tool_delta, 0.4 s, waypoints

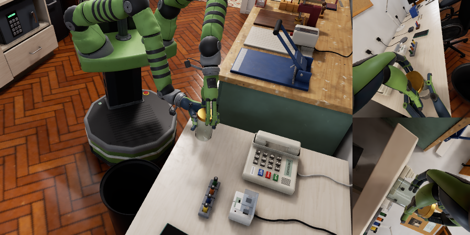R 138 805 831, 21 0 -98, 98 0 21, 72, tips 15 -3 145, 23 84 144, 6 85 145. L 145 750 846, 0 100 -1, -15 1 99, 90, tips 15 11 143, 23 -93 143, 6 -93 144. Camera 1621, 3 68 74, 100 -4 0

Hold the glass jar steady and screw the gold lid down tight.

R500500500500500500485t501522503i498479497m500486497 L501500500500500500491t500495501i500506501m500504500
